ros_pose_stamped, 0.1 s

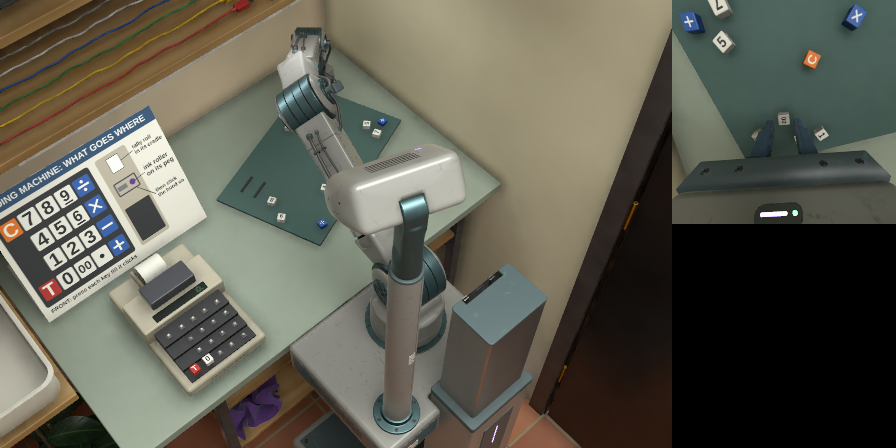R 650 -241 49, 0 0 -100, -16 99 0, 29. Base. Camera -530 623 1674, 45 -35 -82, -65 -76 -3
pose: {position: {x: 0.6501, y: -0.2408, z: 0.0494}, orientation: {x: -0.079, y: 0.997, z: 0.000, w: 0.000}}
gripper: {position: 0.0285}
base: {forward: 0.0000, left: 0.0000, turn_left: 0.000}

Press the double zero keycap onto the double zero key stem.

pose: {position: {x: 0.6502, y: -0.2407, z: 0.0463}, orientation: {x: -0.080, y: 0.997, z: -0.001, w: 0.001}}
